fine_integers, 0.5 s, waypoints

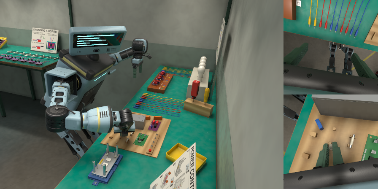R 451 -272 18, -27 48 -84, 87 48 0, 11. L 364 208 211, 1 1 -100, 0 -100 -1, 110. Base. Camera 828 -1160 732, -27 86 -43, 95 31 4
45114,-27151,1849,-13295,-22545,-3906,1075,36404,20797,21064,-31354,-24,-123,11000,0,0,0

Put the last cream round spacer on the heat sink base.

44912,-33810,7679,-15880,-22740,-2147,0,36417,20795,21055,-31354,-24,-123,11000,-7,15,1
